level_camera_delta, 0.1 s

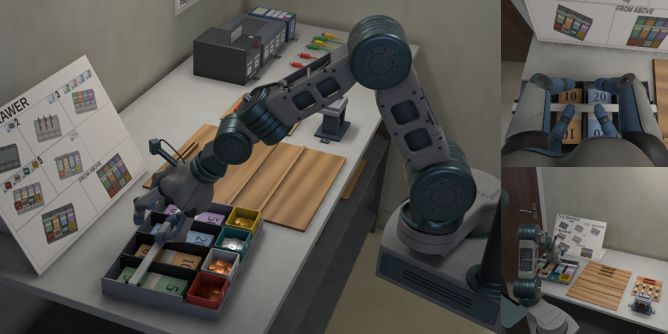R -146 827 1118, -56 81 16, 74 41 52, 54, tips 0 -36 157, 36 0 157, 0 37 157, -37 0 157. Camera 909, 2 53 85, 100 -4 0

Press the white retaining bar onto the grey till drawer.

R501496501500500500485i500500500m500481494r522500493
